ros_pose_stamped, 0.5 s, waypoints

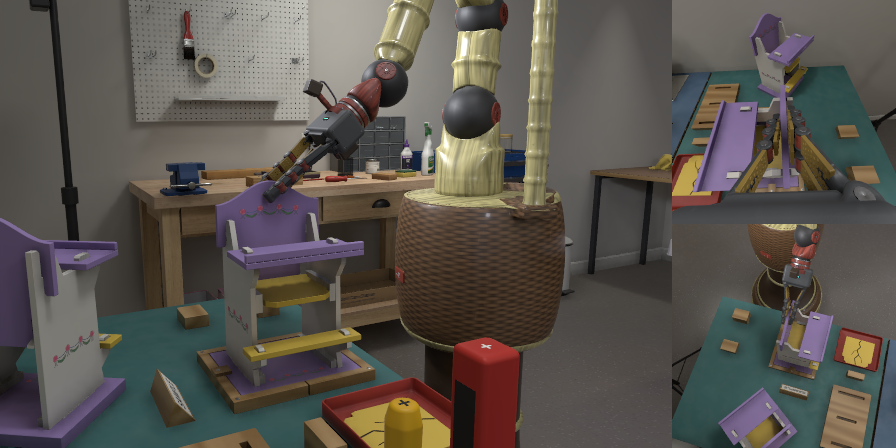R 535 330 294, 75 20 -63, 26 -97 0, 8. Camera 639 1286 419, -21 -96 -19, -98 22 0
pose: {position: {x: 0.5351, y: 0.3304, z: 0.2936}, orientation: {x: -0.896, y: -0.118, z: -0.424, w: 0.054}}
gripper: {position: 0.0083}

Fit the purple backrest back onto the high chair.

pose: {position: {x: 0.5350, y: 0.3302, z: 0.2818}, orientation: {x: -0.896, y: -0.118, z: -0.425, w: 0.055}}
gripper: {position: 0.0000}
